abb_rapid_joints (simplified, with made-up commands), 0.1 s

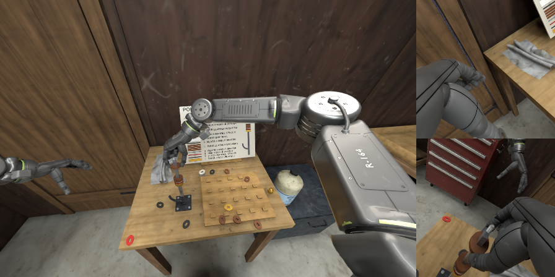R joints 105 28 -106 92 138 -51 -33, 464 27 262, -27 9 -96, 10 99 6, 18, tips 13 18 105, 13 59 105, 5 38 52, -9 35 47, -18 35 43. L joints 110 78 -120 94 117 -44 -6, 521 371 202, -9 -33 -94, -97 26 0, 81, tips 13 10 103, 18 -89 104, 3 -90 105, -11 -90 102, -24 -88 86. Torso joints 718. Base. Camera 138 -16 620, 76 -16 -62, -21 -98 0
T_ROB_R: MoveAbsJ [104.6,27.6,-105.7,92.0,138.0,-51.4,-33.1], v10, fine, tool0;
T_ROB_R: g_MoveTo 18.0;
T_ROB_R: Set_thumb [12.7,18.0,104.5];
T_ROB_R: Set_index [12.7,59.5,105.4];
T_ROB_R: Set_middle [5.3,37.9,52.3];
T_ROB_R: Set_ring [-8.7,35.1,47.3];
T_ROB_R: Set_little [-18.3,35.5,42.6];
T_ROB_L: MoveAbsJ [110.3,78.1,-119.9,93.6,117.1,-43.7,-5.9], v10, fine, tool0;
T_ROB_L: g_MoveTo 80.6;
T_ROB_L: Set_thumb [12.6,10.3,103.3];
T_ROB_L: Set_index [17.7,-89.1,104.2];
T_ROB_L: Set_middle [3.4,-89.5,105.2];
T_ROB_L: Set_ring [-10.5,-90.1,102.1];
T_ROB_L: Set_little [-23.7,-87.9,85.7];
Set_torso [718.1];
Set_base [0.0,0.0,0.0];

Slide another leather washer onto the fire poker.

T_ROB_R: MoveAbsJ [99.0,25.7,-104.5,86.2,141.4,-55.9,-35.7], v300, fine, tool0;
T_ROB_R: g_MoveTo 2.8;
T_ROB_R: Set_thumb [13.7,28.9,102.5];
T_ROB_R: Set_index [14.0,49.1,103.3];
T_ROB_R: Set_ring [-8.9,35.3,47.2];
T_ROB_R: Set_little [-18.0,35.5,42.5];
Set_base [0.0,0.2,0.0];
